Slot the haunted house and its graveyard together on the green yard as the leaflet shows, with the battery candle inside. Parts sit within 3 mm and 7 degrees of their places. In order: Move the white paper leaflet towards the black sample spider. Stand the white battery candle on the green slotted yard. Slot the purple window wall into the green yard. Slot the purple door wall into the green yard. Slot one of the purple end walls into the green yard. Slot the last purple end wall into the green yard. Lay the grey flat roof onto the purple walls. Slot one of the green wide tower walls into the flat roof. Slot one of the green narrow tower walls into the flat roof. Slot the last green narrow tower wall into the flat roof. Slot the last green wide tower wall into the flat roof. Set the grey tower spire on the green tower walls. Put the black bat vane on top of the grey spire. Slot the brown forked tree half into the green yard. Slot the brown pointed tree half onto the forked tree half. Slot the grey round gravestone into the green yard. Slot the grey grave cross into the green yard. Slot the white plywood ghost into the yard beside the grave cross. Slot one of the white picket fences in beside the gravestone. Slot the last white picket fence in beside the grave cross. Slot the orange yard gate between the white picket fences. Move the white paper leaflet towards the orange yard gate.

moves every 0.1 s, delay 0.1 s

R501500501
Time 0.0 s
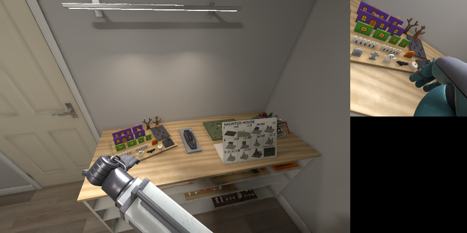C535 R443639335501600500511500599093t515490622i521603619m504605623r487605619l472601598e465594295 E506536

E497510
E490534
E482563
E477581
E478576
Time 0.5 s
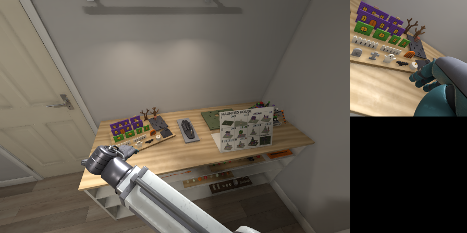C539 R445642335501600500509500600093t515490622i521603619m504605623r487605619l472601598e468598296 E504544

E485551
hold
hold
hold
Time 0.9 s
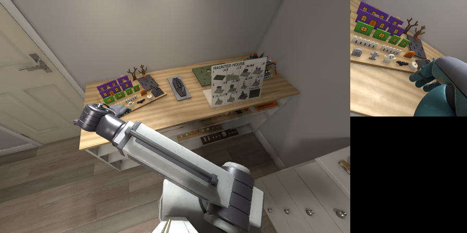C556 R435633329501600500499500600093t515490622i521603619m504605623r487605619l472601598e461588292 E500557

hold
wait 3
Rr500498501
Ri501500500m501500500r500479503l501492504
Ri502500500m502500500r500454495l502470507
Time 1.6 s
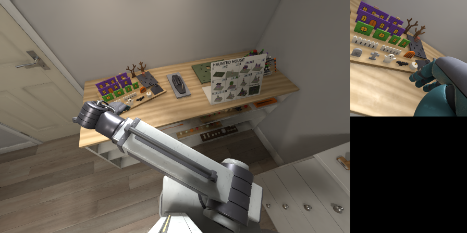C557 R434632329501600500499500600093t515490622i521603619m504605623r487599621l472600599e460588293 E500557

Ri502500500r503437471l507443493
Rr504452462l509443472
Rr503474465
Rl504487478
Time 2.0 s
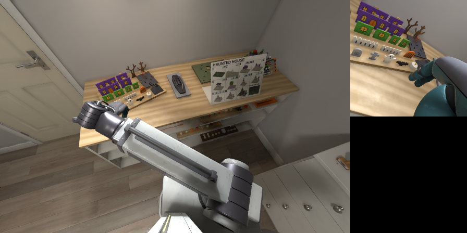C557 R434632329501600500499500600093t515490622i523603619m506605623r491534587l480535581e460588293 E500557

Rl502497491
R501500504t500502500i500498501m500498500r500499497l502499495
R502501514t500506500i500495502m500494500
R503504526t500509500i500493502m500491500
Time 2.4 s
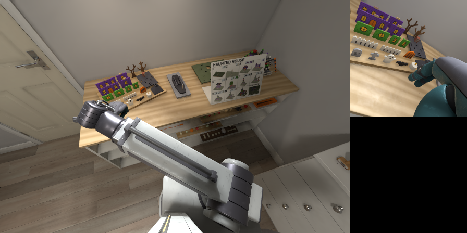C557 R434632331501600500499500600093t515493622i523601620m506603623r491531579l481532572e460588294 E500557

R503506540t500510500i500491502m500490500l501500499
R503508550500499500500t500510500i500490502m500490500
R504509555t500511500m500489500
R505509556t500511500i500492501m501490500
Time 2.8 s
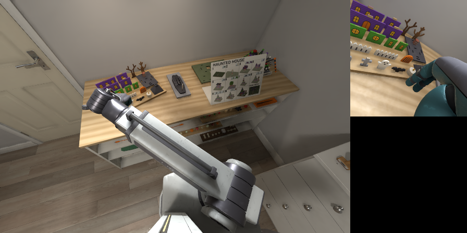C557 R435636350501600499498501600070t515505622i523590622m506590623r491531579l481532571e460590310 E500557

R505509557501499501500t500507500i500493501m501495500
R504509557t500499500m500497500
R504509556t500498500
R504510556t499500500
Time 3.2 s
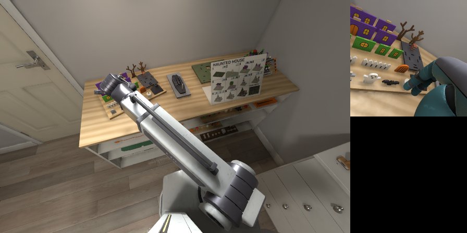C557 R436640373501600499497501600059t515510622i523583623m506584623r491531579l482532571e460593330 E500557

R504510557t500500499i500503500m500499500r500500499
R504509557501499500500t501513499i500496500m500492499r500500497l501500498
R504509557t500501500i500502500m500499500r500500499l501500500
R504509555501499501500t500500501i500500499
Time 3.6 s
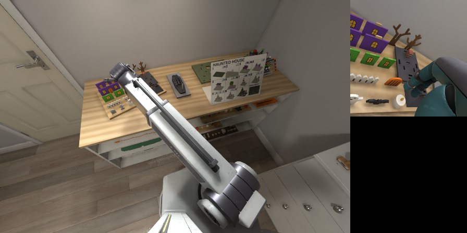C557 R437644396501600499496501600049t516517622i523582624m506579623r491531577l482532569e459596351 E500557

R504508552t499496500i500501499m500504500
R504509545
R503511531i500499500
R501513517
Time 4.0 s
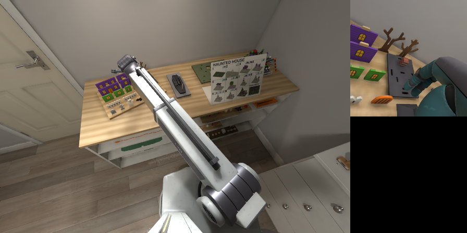C557 R438648414500600499496501600055t515513622i523583623m506583623r491531578l482532570e459599368 E500557

R501511507
R501508502
R501504500
hold
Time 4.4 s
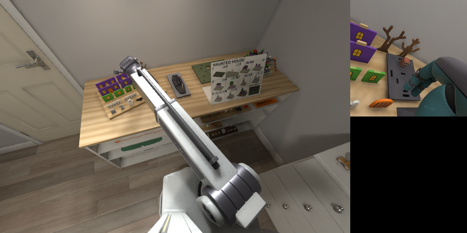C557 R438652415500600500496500600055t515513622i523583623m506583623r491531578l482532570e459602369 E500557

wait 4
R502499501
hold
hold
R501500501
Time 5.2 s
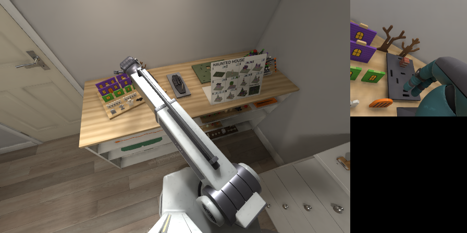C557 R438652415500600500496500600055t515513622i523583623m506583623r491531578l482532570e459602369 E500557

B502497502
B506489507
B511479514
B517469520
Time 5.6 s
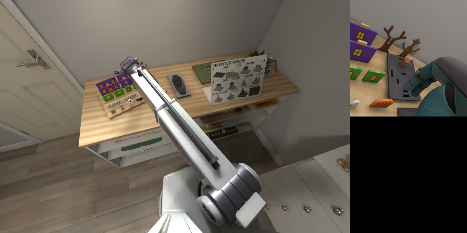C557 R439651416500600500494500600055t515513622i523583623m506583623r491531578l482532570e462602370 E500557

B523459526
B528451532
B531447535
B533443538
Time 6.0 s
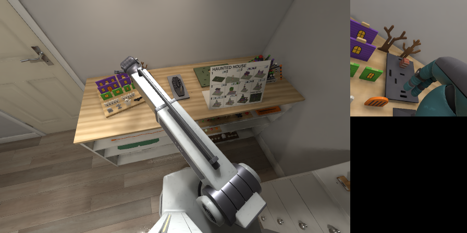C557 R439655421500600500494500600055t515513622i523583623m506583623r491531578l482532570e460605375 E500557

B534441539
B533441538
B532443537
B529448534
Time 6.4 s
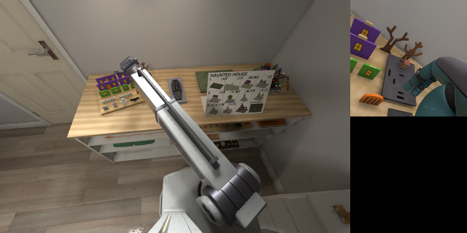C558 R438654418500600500494500600055t515513622i523583623m506583623r491531578l482532570e459605372 E500557

B526455530
B521464524
B515474517
B508484510
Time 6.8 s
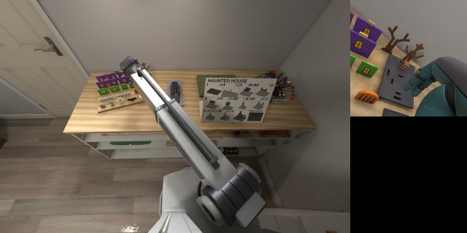C557 R441658421500600500495500600055t515513622i523583623m506583623r491531578l482532570e462609374 E500557

hold
hold
hold
hold
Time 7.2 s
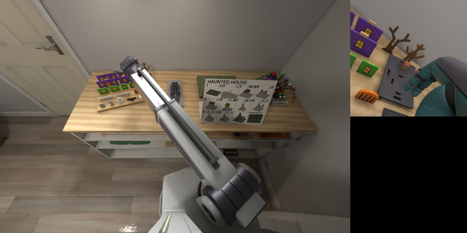C557 R441654417500600500495500600055t515513622i523583623m506583623r491531578l482532570e463604371 E500557

hold
R504487501
R508477501499500500500
R527478501497500500500
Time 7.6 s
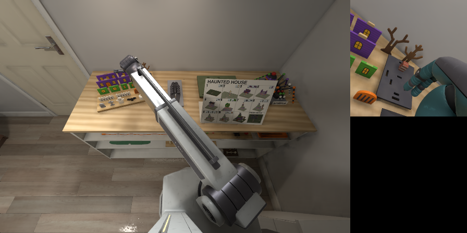C557 R443649418500600500496500600055t515513622i523583623m506583623r491531578l482532570e464600371 E500557

R546486501496501500500
R558490502495501500500
R560491502495501500500
R560491501494501500500
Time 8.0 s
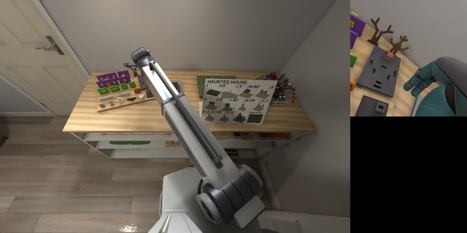C557 R464644418500600493497507600055t515513622i523583623m506583623r491531578l482532570e482595373 E500557

R560491500494501499500
R559491500494500499500
R560491499494500499500
R560491498495501500500
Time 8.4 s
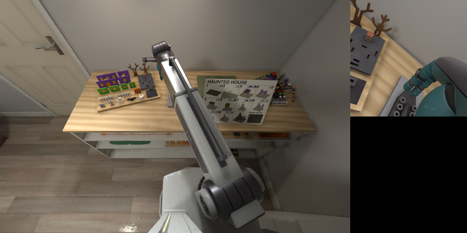C557 R488640418500599485497515599055t515513622i523583623m506583623r491531578l482532570e503590375 E500557

R559491497495501500500
R559491497494501499500
R559491497494501499500
R560491496494501499500
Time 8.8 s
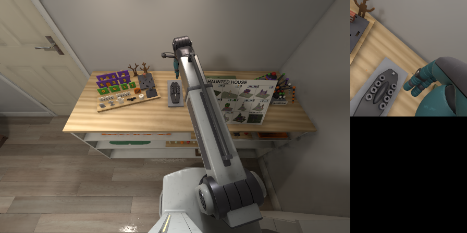C557 R513637416500597478499522597055t515513622i523583623m506583623r491531578l482532570e523586377 E500557

R560491495494501499500
R560491494494501500500
R559491494494501500500
R559491493494501499500
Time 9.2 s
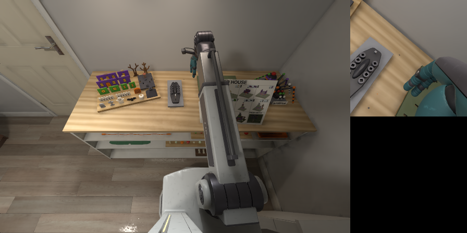C557 R537633413499595470500530595055t515513622i523583623m506583623r491531578l482532570e543582378 E500557

R558491493495501499500
R558492492495501499500
R559492491494501499500
R558491490494500500500
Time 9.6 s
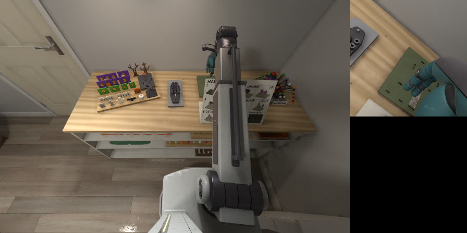C557 R561629410499593463501537593055t515513622i523583623m506583623r491531578l482532570e563578379 E500557

R558491490494500500500
R558491489494501499500
R557491489494501499500
R555492489495501500500
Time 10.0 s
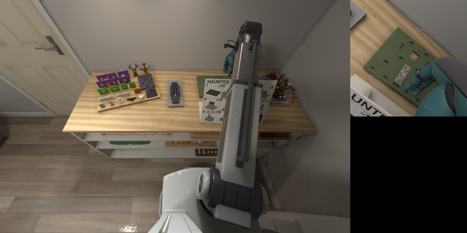C557 R585625405498590456502544590055t515513622i523583623m506583623r491531578l482532570e583574379 E500557

R550494490495501500500
R536500492496500499500
R522507495497500499500
R510510498
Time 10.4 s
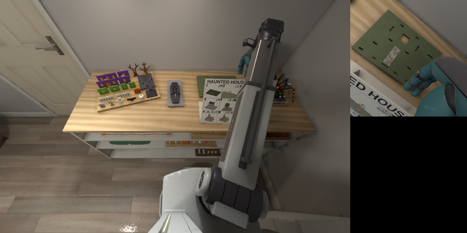C557 R601625401498587451503549587055t515513622i523583623m506583623r491531578l482532570e597574379 E500557

R504508500
R501505501
hold
hold
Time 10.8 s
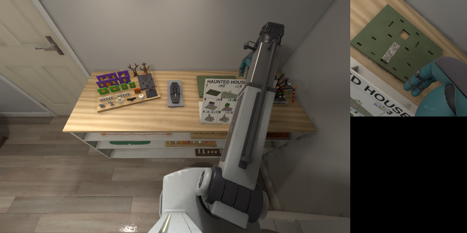C557 R602627401498587451503549587055t515513622i523583623m506583623r491531578l482532570e598576379 E500557

hold
hold
hold
R499500501
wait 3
R500507501
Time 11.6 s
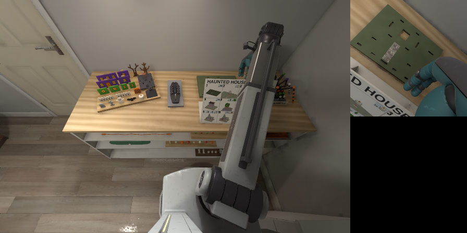C557 R601627401498587451503549587055t515513622i523583623m506583623r491531578l482532570e597576379 E500557

R499514500500499500500
R499518498
R499517495
R500515493
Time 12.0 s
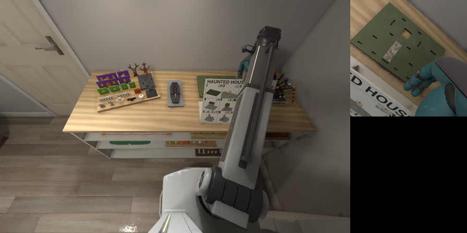C557 R601633400498587450502550587055t515513622i523583623m506583623r491531578l482532570e597581378 E500557

R500513493
R500508496
hold
hold
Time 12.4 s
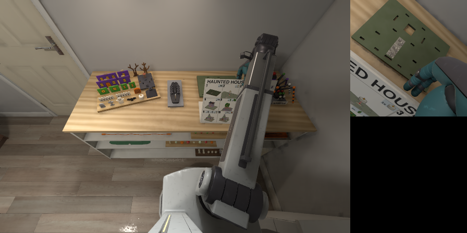C557 R601637398499587451502549587055t515513622i523583623m506583623r491531578l482532570e597585376 E500557

hold
Rt500503500i500496500m500497500
Rt500504500i500494500m500495500
hold
Rt500503500i500495500m500495500
Ri500495500m500495500
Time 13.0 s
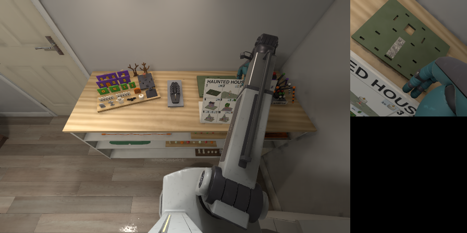C557 R601637398499587451502549587047t515516622i523577623m506578623r491531578l482532570e597585376 E500557

Rm500495500
Rt500502500i500496500m500496500
Rt500503500i500496500m500496500
Rt500504500i500496500m500496500
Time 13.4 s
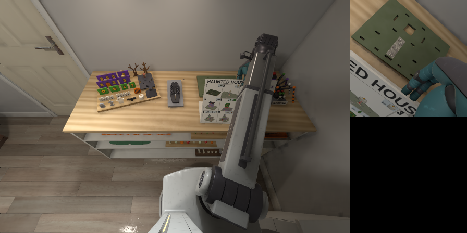C557 R601637398499587451502549587039t515518622i523572623m506572623r491531578l482532570e597585376 E500557

Rt500505500i500495500m500496500
Rt500505500i500495500m500496500
Rt500505500i500495500m500496500
Rt500505500i500495500m500496500
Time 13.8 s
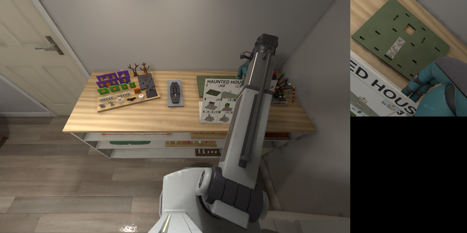C557 R601637398499587451502549587028t515524622i523566623m506567623r491531578l482532570e597585376 E500557

Rt500505500i500495499m500496500
Rt500505500i500495499m500496500
Rt500505500m500496500
Rt500505500i500499500m500496500
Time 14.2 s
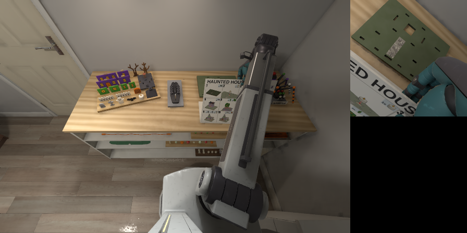C557 R601637398499587451502549587016t515530622i523559622m506562623r491531578l482532570e597585376 E500557

Rt500505500m500496500
Rt500505500m500496500
Rt500505500i500496499m500495500
Rt500505500m500495500
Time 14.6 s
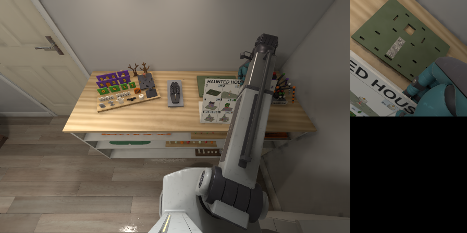C557 R601637398499587451502549587007t515536622i523559622m506557623r491531578l482532570e597585376 E500557

Rt500505500m500499500
Rt500505500i500497499m500501500
Rt499500500
Rt500508496m500493497r500500499l501500500
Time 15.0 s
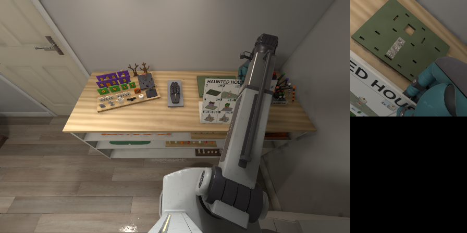C557 R601637398499587451502549587001t515540622i524555621m506556623r491531578l482532570e597584376 E500557

Rt502517492i498493498m499489495r500499496l501500497
Rt503524487i497489496m499486493l502499496
Rt503523488r500499496
Ri498489496r500499496l502500496
Rr500499496l501499496
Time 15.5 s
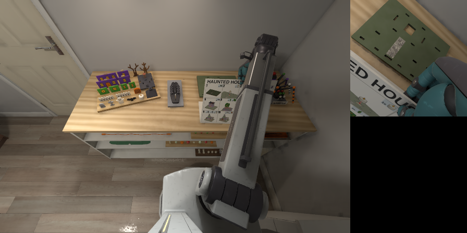C557 R601637398499587451502549587000t515542621i523554621m508554623r491530575l483531566e597585376 E500557

Rr500499496l501499496
Rr500499496l501499496
Rr500499496
Rr500499496l501500498
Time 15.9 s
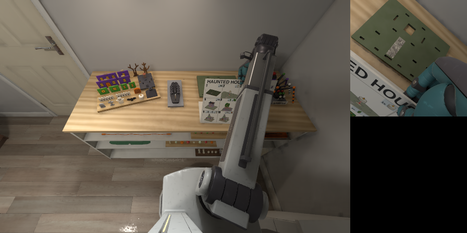C557 R601637398499587451502549587000t516542621i523554621m509554622r492529570l484530560e597585376 E500557

Rm497487493r500499496l500501498
hold
Rt503523488m496486493r500500496l500501499
hold
hold
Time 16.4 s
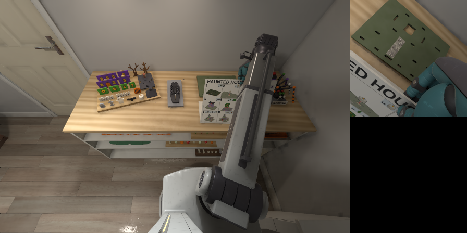C557 R601637398499587451502549587000t515542621i523554621m506554623r492528566l483531557e597585376 E500557

Rt505523488i498490496m501488493r500501498
hold
hold
R500498497501500500500
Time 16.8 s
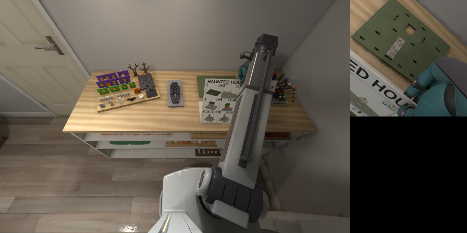C557 R601637398498587451502549587000t515542621i523554621m505554622r492529565l483531557e597585376 E500557

R500496493503500500500
R500495489505500500500
R499494486506500500500
R499492483507500500500
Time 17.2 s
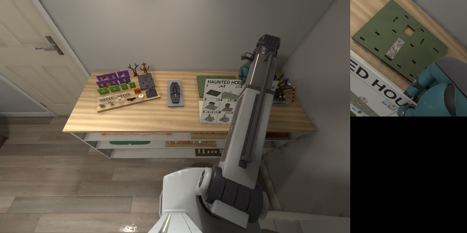C557 R601636395498589455502545589000t515542621i523554621m505554622r492529565l483531557e596583368 E500557

R499491481508500499500t504522489i498489496m500487494r500500498
R499491480508500499500
R499491479508500500500
R500492478508500500500
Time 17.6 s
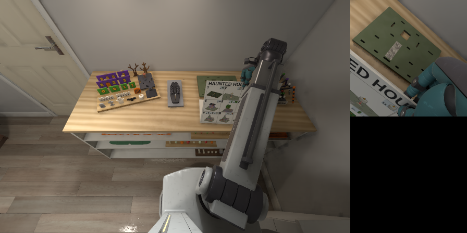C557 R601632387499594466502534594000t515541621i523554621m502554623r492529564l483531557e595582354 E500557

R500493479509500500500
R500494481508500500500
R499493485506500500500
R499490491503500499500
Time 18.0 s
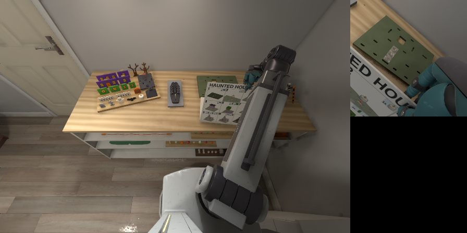C557 R601630379499597478502522597000t515541621i523555621m501553622r492529564l483531557e594582341 E500557

R500487497t503523489
R500485500500500500500
R500485501
R500487501
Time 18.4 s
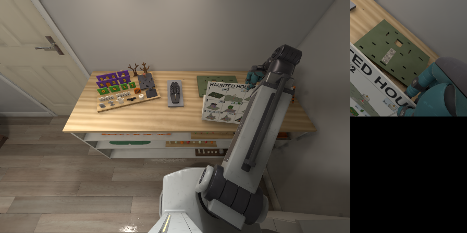C557 R601625377500598480502520598000t515541622i523555621m502552622r492529564l483531557e593579339 E500557

R500491501t502523488i498487495
R500495501
hold
hold
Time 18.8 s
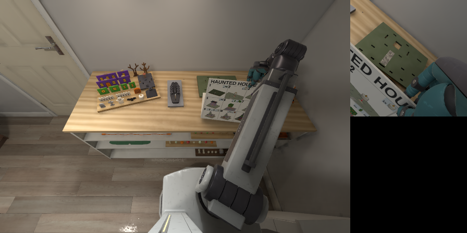C557 R600621377499598480502520598000t515541622i525554621m502552622r492529564l483531557e594575340 E500557

R504499499
R509499497t501523488m503488493
R513499495500499500500
R515500494500498500500t500523488m501489494
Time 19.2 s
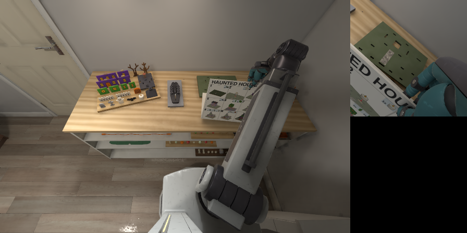C557 R603621376499598480502520598000t516541622i525554621m507553623r492529564l483531557e596575338 E500557

R517499493500498500500m497493496
R519499492500498500500
R520499492m499490495
R520500493500498500500
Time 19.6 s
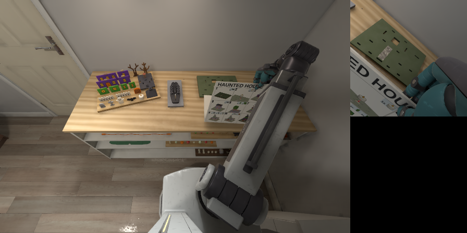C557 R610621373500598480499520598000t515541622i525554621m506555623r492529564l483531557e603575336 E500557

R520499494m499488494
R521499495499499499500
R522499496
R522500497500499500500
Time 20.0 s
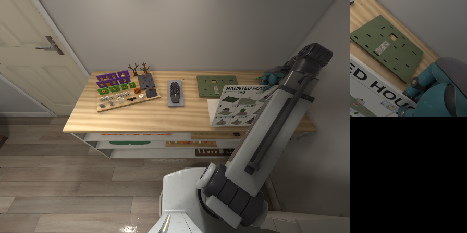C557 R619621370501598480497520598000t515541622i525553621m507555623r492529564l483531557e610575334 E500557

R523500497
R523499498t502522489i496488495
R524499499
R523499500
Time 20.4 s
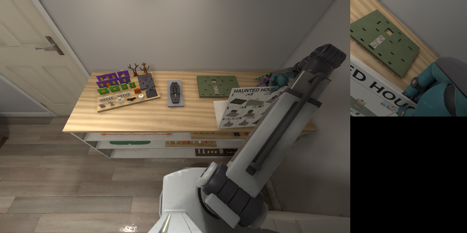C557 R628621369500598480496520598000t515541622i524553621m507554623r492529564l483531557e619575334 E500557

R524499500
R523499500
R524499499
R523499499
